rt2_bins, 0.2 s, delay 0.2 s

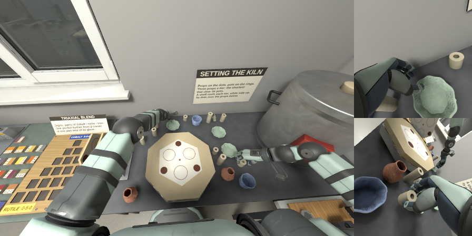R 339 -368 78, 0 1 -100, 47 88 1, 24, tips 13 20 104, 18 57 105, 3 57 105, -10 52 102. L 693 4 53, 6 -37 -93, -97 -24 3, 30, tips 12 -18 104, 18 -60 105, 3 -61 105, -10 -61 102. Base. Head -4 49. Camera 132 -9 698, 66 -4 -75, -7 -100 0

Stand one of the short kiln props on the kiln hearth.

0 128 169 148 128 127 159 228 128 129 127 128 128 128 128 128 128 128 127 128 128 128 128 128 128 128 159 128 128 128 128 128 128 128 128 128 128 128 128 128 128 128 128 128
